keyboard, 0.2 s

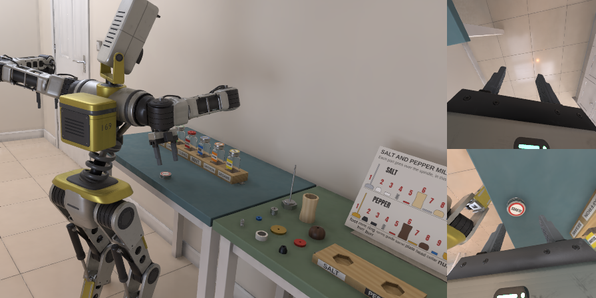R -173 570 1508, 26 94 -22, 71 -3 71, 70. L -797 481 1859, 0 100 0, -96 0 -30, 63. Base. Camera 644, 3 32 95, 100 -10 0

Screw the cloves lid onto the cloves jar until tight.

R> a5 f11 s4 k1 q4 j1
